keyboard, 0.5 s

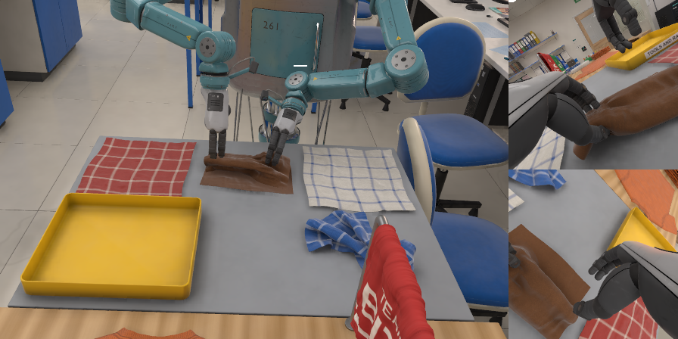R -53 573 955, 2 94 34, -5 35 -94, 53, tips 15 13 125, 21 80 125, 4 80 125. L 73 648 1007, -28 88 -39, 6 42 91, 31, tips 15 -23 125, 21 -70 125, 4 -69 125. Base. Camera 685, 3 56 83, 100 -5 0

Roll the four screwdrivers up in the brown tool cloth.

R> a4 f2 w6 k1 e1 x14 thumb 0 9 0 index 0 -8 0 middle 0 -8 0 L> d1 r3 w4
